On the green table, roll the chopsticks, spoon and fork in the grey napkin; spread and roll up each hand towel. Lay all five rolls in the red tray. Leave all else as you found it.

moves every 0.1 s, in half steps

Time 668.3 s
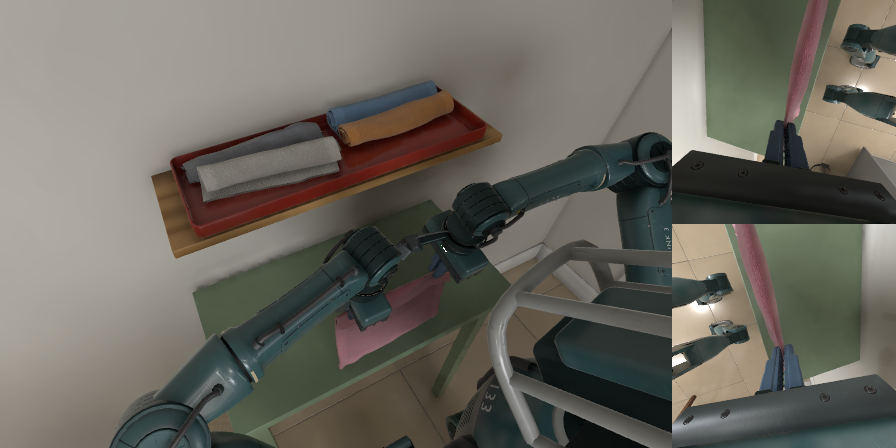C548 R543657357491598519457479588004e619606374 L504657337491598518543521412004e455607274

hold
hold
hold
hold
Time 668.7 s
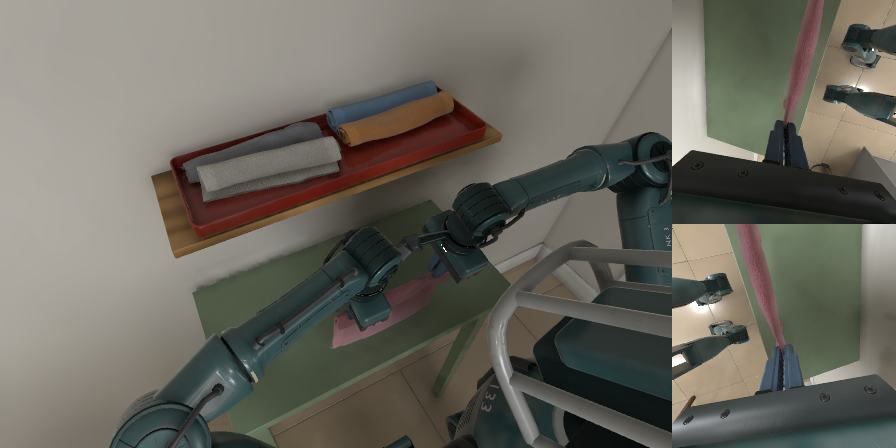C548 R543657358491598519457479588004e619606374 L504657337491598518543521412004e455607274

hold
hold
hold
hold
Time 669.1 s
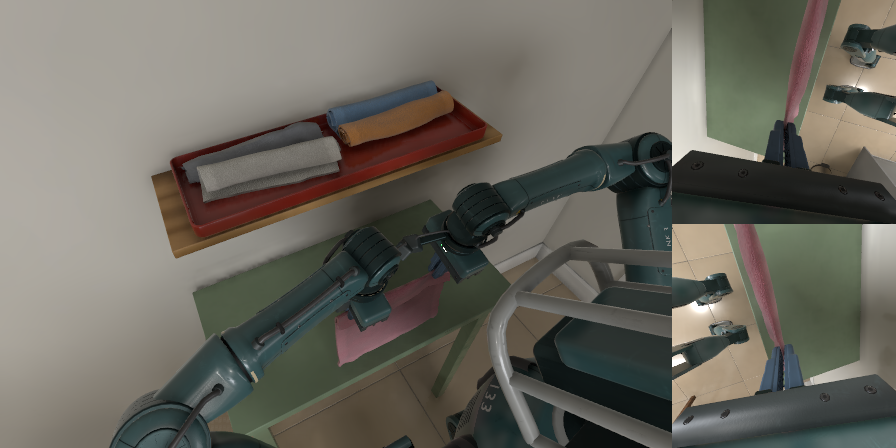C548 R543657358491598519457479588004e619606374 L504657337491598518543521412004e455607274

hold
hold
hold
hold
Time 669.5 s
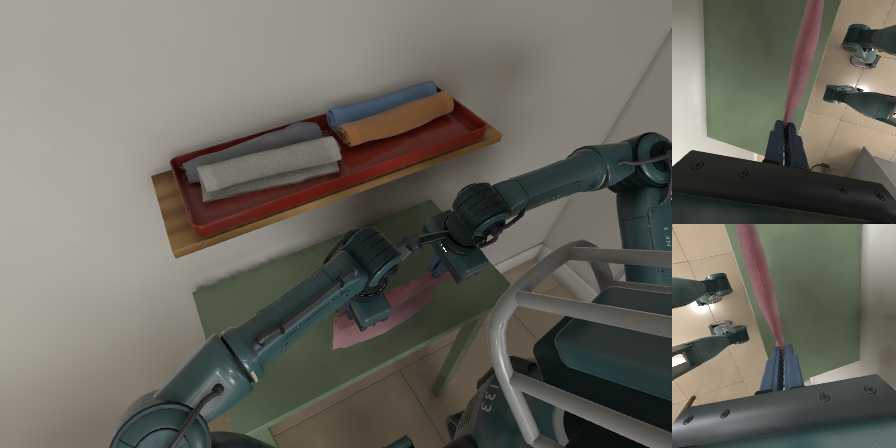C548 R543657358491598519457479588004e619606374 L504657337491598518543521412004e455607274

hold
hold
hold
hold
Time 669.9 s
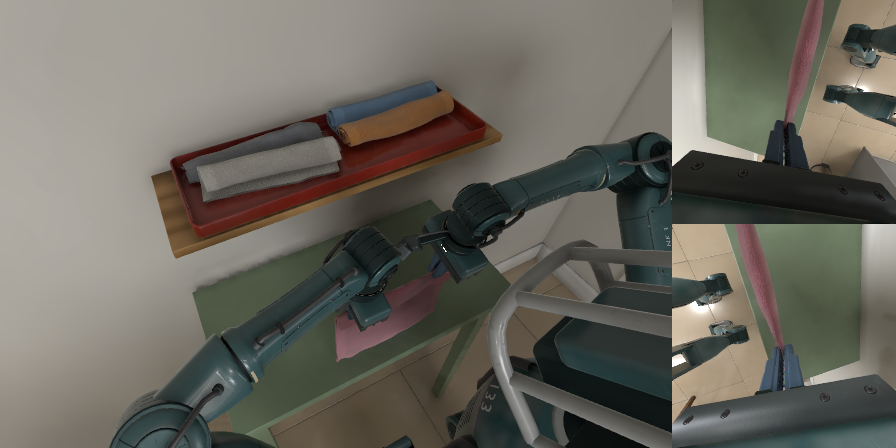C548 R543657358491598519457479588004e619606374 L504657337491598518543521412004e455607274

hold
hold
hold
hold
